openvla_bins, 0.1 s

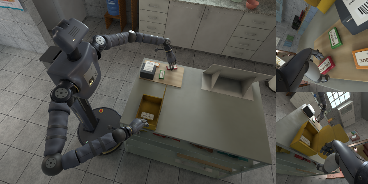R 19 228 1016, 42 49 76, 46 -84 29, 39, tips 15 20 124, 21 74 125, 4 74 125, -13 75 121, -27 77 109. L 303 -240 1493, 30 50 81, -15 -82 56, 64, tips 15 -7 125, 24 -86 126, 6 -87 125, -10 -40 66, -22 -39 59. Base. Camera 2002, 1 -56 -83

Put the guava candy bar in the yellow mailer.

128 128 128 128 128 128 105 128 128 128 128 128 128 128 128 128 128 128 128 128 128 128 128 131 131 128 128 128 171 128 128 128 128 128 128 128 128 128 128 128 128 128 128 128 128 128 128
